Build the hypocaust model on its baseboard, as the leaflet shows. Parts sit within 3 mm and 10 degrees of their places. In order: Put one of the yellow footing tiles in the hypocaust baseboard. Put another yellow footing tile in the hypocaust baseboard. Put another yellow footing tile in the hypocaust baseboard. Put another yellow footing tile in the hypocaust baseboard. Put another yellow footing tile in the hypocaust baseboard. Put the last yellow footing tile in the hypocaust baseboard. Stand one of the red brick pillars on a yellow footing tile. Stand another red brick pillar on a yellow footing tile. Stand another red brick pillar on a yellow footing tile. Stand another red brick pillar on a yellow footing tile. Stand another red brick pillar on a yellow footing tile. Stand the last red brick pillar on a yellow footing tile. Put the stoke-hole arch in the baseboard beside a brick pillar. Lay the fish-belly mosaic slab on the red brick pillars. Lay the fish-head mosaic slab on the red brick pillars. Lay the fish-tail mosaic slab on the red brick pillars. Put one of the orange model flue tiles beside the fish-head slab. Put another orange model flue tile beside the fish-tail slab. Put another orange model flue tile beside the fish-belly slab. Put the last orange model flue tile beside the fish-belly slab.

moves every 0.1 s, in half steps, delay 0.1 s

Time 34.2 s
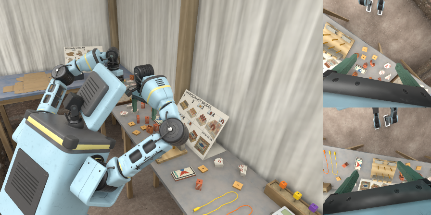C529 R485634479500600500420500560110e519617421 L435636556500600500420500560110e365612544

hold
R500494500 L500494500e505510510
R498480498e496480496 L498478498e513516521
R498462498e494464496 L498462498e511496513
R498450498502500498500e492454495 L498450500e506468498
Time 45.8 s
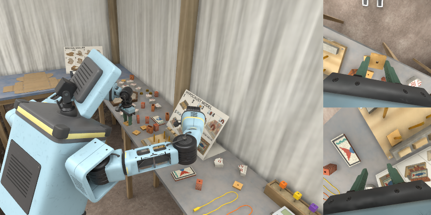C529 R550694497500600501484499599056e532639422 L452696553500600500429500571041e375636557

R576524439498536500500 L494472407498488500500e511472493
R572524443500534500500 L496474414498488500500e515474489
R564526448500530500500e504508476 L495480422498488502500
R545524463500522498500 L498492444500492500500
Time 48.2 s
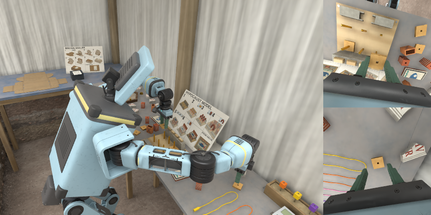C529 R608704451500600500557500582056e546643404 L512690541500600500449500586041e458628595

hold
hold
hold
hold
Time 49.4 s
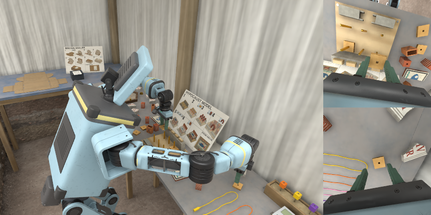C529 R607703450500600500557500582056e545643404 L513692540500600500449500586041e458629594

L504532500
L500524500
L500530500
L500544500
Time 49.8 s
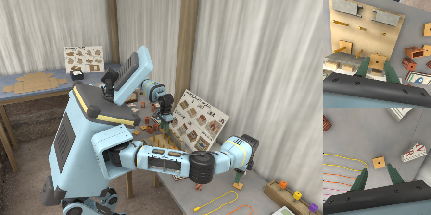C529 R607703450500600500557500582056e545643404 L514699540501600500449500586041e459633594

L498558500
L498558500
L498546500
L500528500500500500510e506508494
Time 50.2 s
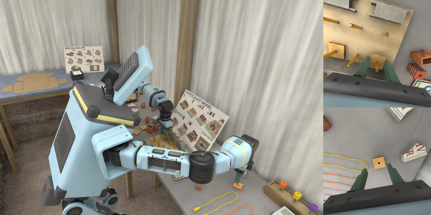C529 R607703450500600500557500582056e545643404 L513711540500600500449500586041e460639594

L500512500500500500507
hold
hold
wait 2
L500486500
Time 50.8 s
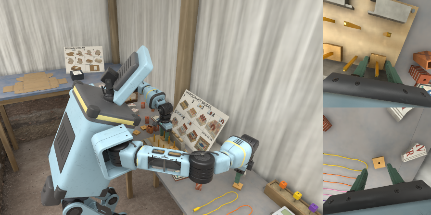C529 R607703450500600500557500582056e545643404 L513713541500600500449500586048e461640594

L500468500
L500442500
L498422502500498500508
L491422507500488500500
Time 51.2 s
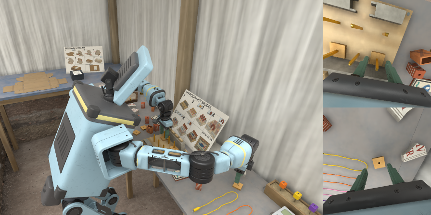C529 R607703450500600500557500582056e545643404 L513706540500600500449500586048e460637594

L483440515500474500500
L468466528500456502500
L457486541500440502500e454480533
L449500549500434500500e443482538
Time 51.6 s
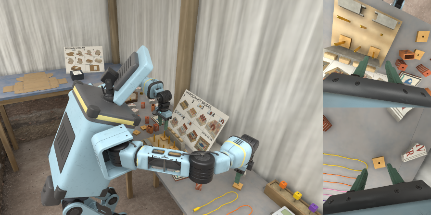C529 R607703450500600500557500582056e545643404 L510693544500600500434500575052e455630597

L447502549500434500500
L447510549500432502500
L449514549500432502500
L447518549500432500500
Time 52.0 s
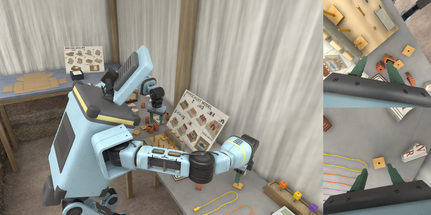C529 R607703450500600500557500582056e545643404 L498694554500600500406500533056e442628606

L447518549500432500500
L449520547500434500500e438504524
L449520547500434502500
L451520545500436502500
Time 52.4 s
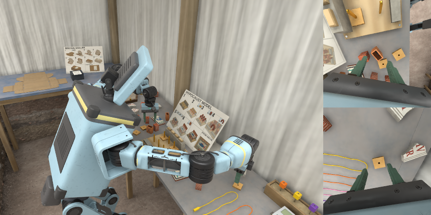C529 R607703450500600500557500582056e545643404 L487698565500600500401500483056e428630613

L457520539500442500500
L470522528500460500500
L483520517500478500500
L491512507
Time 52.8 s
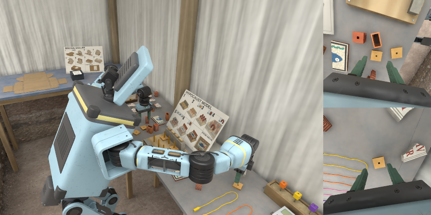C529 R607703450500600500557500582056e545643404 L478702573500600500416500445056e416633617

L496504502502498500500
L500502500
hold
hold
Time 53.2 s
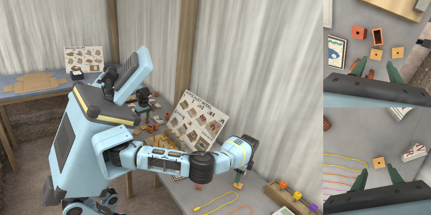C529 R607703450500600500557500582056e545643404 L477704574500600500418501442056e415634617

hold
hold
L500508500
L502520500
L502540500500498502500e512510501
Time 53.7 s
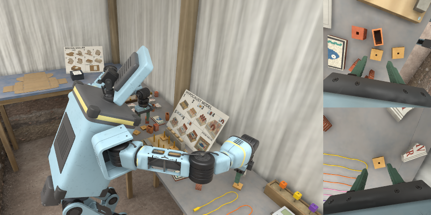C529 R607703450500600500557500582056e545643404 L477705574500600500418500442056e415634617

L504554500e516516499
L502552500e512520501
L500540500e508518501
L500524500
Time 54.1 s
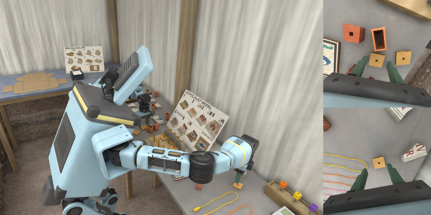C529 R607703450500600500557500582056e545643404 L478716574499600500419500442056e418638617

L500514500500500498478
L500506500
L500504500
hold
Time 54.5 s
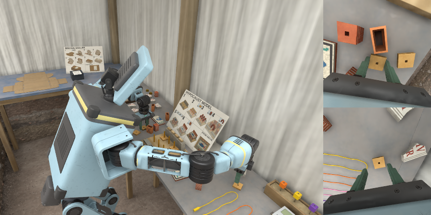C529 R607703450500600500557500582056e545643404 L477718574500600500419500442042e418639617

hold
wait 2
L500488500
L500470500500502500500
L502440498500510500500
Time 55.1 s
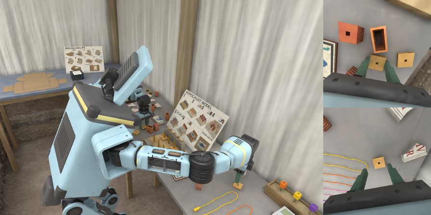C529 R607703450500600500557500582056e545643404 L477717574500600500419500442042e418639617

L507418492500522502500
L522422477500540502500e521460489
L539442458500558500500e549462481
L556462442500566500500e576472473
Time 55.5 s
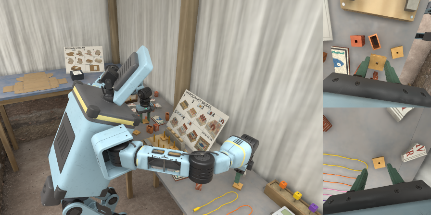C529 R607703450500600500557500582056e545643404 L480701571500600500408500461042e419633616

L567472432500568500500e588478466
L569478428500568500500
L569478426500568500500
L569480426498568500500
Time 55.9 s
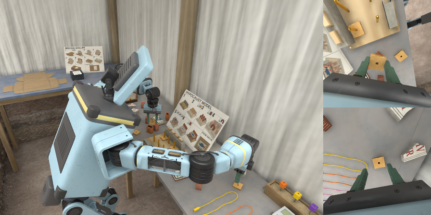C529 R607703450500600500557500582056e545643404 L495695556500600501401499512042e437627609

L569482426498570500500
L569488426500570498500e578500439
L569494426500568498500e574502435
L567498430500566498500e566508436
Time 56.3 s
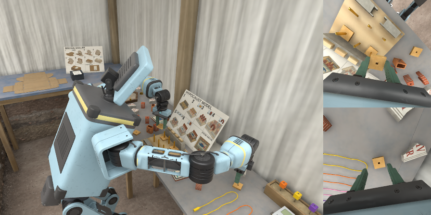C529 R607703450500600500557500582056e545643404 L509692540499600501420499559042e455628597

L560504440498560500500e556514442
L541516459500542500500
L522518477500522498500
L509512491500510498500
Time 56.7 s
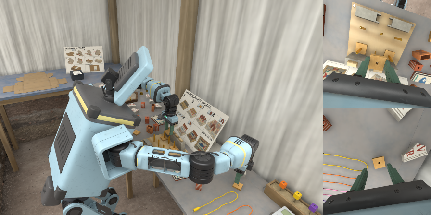C529 R607704450500600500557500582056e545643404 L521694529499600501447499585042e467630584

hold
hold
hold
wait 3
R502510500 L498508498
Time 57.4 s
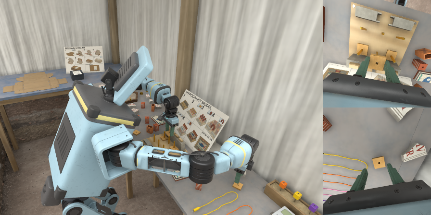C529 R607703450500600500557500582056e545643404 L521695528500600500449500586042e468631583

R504522502 L498518498
R508540503 L498522498
R510552503 L498522500
R506550500500502500500 L500532500
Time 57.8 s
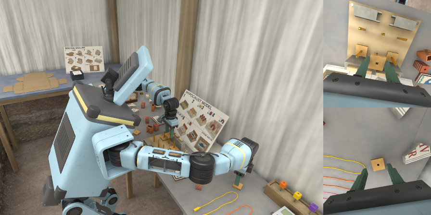C529 R608710451500600500557500582056e546645405 L521698528500600501449500586042e468633583

R502540500 L500544500
R500526500 L500554500
R500514500500500500478 L500558500
R500508500 L500544500
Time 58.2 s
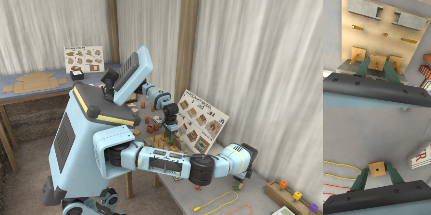C529 R609717451500600500558500581055e546649407 L521708528500600501449499586042e469638583

L498528500500500500510
L500512500498500500507
hold
hold
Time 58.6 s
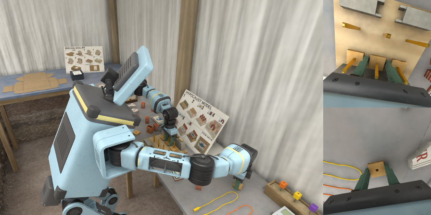C529 R609718451500600500558500581041e546650407 L521714528500600500449500586049e470642583

R500502500500500500504
hold
L500500500
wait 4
R500494500 L500484500
R500482500 L500466500
R500462498 L500436500
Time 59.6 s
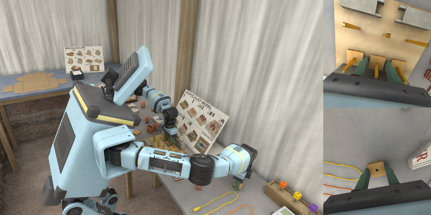C529 R609717451500600500558500582041e546650407 L521713528500600500449500586049e470641583

R496448496500504500500 L498416504502498500507e490446501
R495448488500522500500 L491418515502494500500
R491460479500542500500 L480440535500488500500
R490472475500552500500 L464468562500482502500
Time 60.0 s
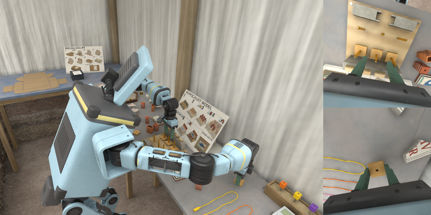C529 R608708449500600500563500577041e546646405 L520697529500600501448500585056e467632584

R488476473500552500500 L452488585500478502500
R488478469500552500500e486482467 L446500595500476500500
R486480467500552500500 L444500597500476500500
R486482467500554500500 L444500597500476500500
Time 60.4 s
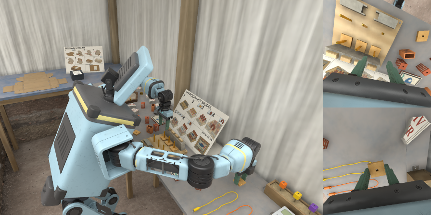C529 R606702443500600500588500547041e543643398 L510693545500600500435500576056e454630598

R486482465500554500500 L446502597500476502500e414500553
R486480465500552500500 L446504597500478502500e413502546
R486480467500552500500 L444504595500478500500e411506540
R486482467500554500500 L444504597502476500500
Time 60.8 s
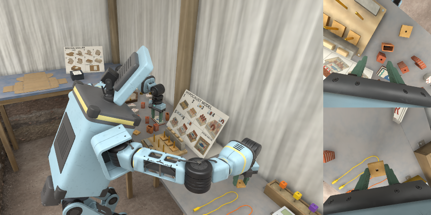C529 R603698436500600500600500509041e540641391 L499693566500600500423500564056e435630610

R486482467500554500500 L444502597502476500500
R488480467500552500500 L446502597500476500500
R486480467500552502500 L446504595500476502500
R486482467500554502500 L444504597500476502500e417514511
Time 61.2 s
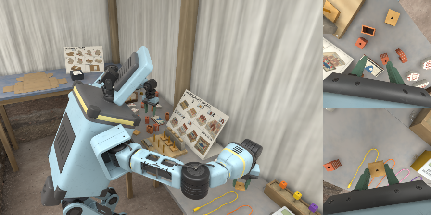C529 R600694429500600501595500470041e537641384 L486694587501600500413501549056e415634617

R488484469500552500500 L444504597502476500500e422508505
R490490473498546500500 L446502597502476500500
R491496477498540500500 L446502597500478500500
R493500484500528500500 L446504597500478500500
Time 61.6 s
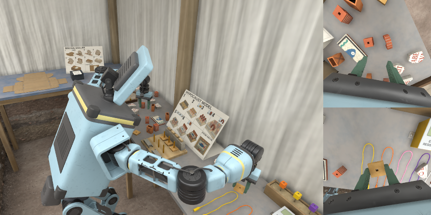C529 R597691422500600500577500436041e533640379 L474694608500600500405500532056e398637619

R495504488500516500500 L446504597502476500500
R497504492 L444502595502476502500
R498502496500502500500 L444502595500476500500
R500500500 L446504597500476500500
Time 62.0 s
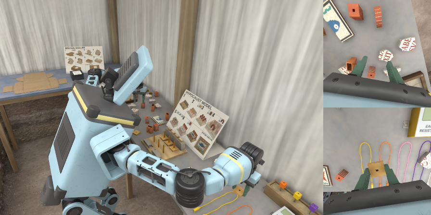C529 R596691419500600500567500426041e532641377 L462695629500600500401500515056e386641618

L445504599502476500500
L446502597502476500500e486500497
L444502595502476500500e492498499
L446504595502476500500e502500502
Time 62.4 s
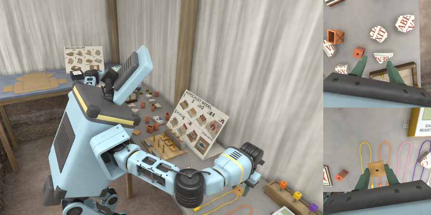C529 R596691419500600500567500426041e532641377 L450696650500600500400500497056e381643617

L446506595500478500500e512502505
L448502593500478500500e522498507
L452504585502478500500e528496506
L466512562502484500500e524498506
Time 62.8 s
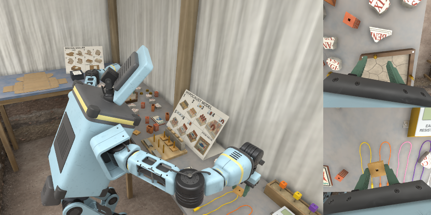C529 R596691419500600500567500426041e532641377 L438697670500600499402500480056e383642617

L480516535502492502500
L493512516
hold
hold
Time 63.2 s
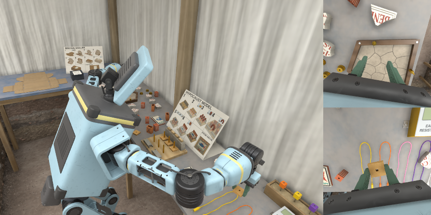C529 R596691419500600500567500426041e532641377 L433699680500600500404500472056e387642618

hold
hold
B500501500
B499503499
B499506499
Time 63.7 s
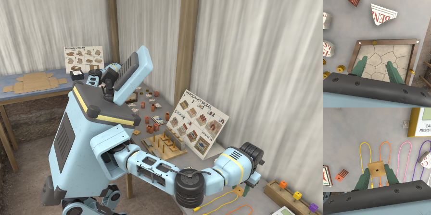C529 R596691419500600500567501426041e531641377 L433699680500600500404500472056e387642618

B499509498
B499511498
B499513497
B499516497
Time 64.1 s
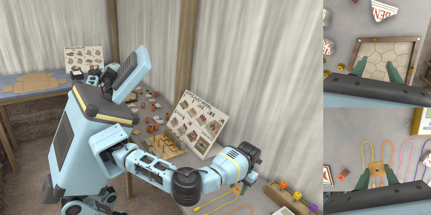C529 R594691421500600500567501425041e529641379 L432699682500600500404500473056e386642621

B498518496
B498520495
B498522495
B498525495
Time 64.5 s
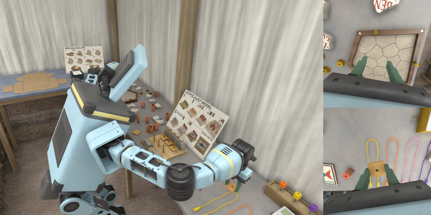C529 R588691425500600500566500425041e523641384 L430699688500600500403500474056e383642628

B498527494
B498528494
B497530494
B497531493
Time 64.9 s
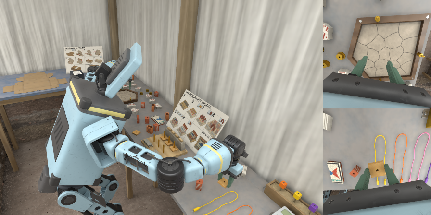C529 R581691432500600500564500424041e515641392 L427699698500600500403500475056e379642638

B497533492
B497535492
B497536492
B497537492
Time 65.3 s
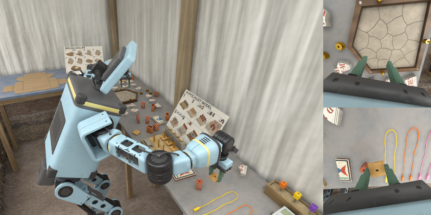C529 R572691440500600501563501422041e505641401 L424699709500600500403500478056e374642650

B497538492
B497538492
B496539492
B496540491
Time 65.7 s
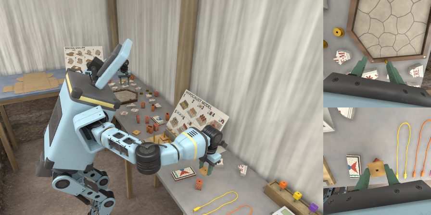C529 R561691450500600500561500421041e494641413 L420699722500600500402500480056e369642665

B497540491
B497540491
B497540491
B496540491
